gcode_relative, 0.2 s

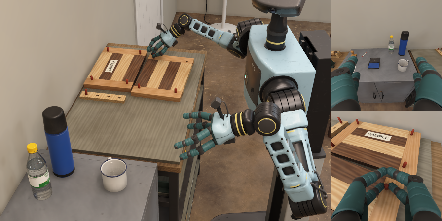R 430 -658 74, 77 6 -64, 9 -100 1, 0, tips 19 -6 130, 19 7 130, -19 10 132, -19 -12 131. L 386 373 407, 90 -24 -38, -27 -96 -4, 112, tips 19 66 131, 19 -66 131, -19 -66 131, -19 66 131. Base. Camera 507 1335 1222, -6 -80 -60, -100 8 -1

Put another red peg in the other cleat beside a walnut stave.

G4 P0
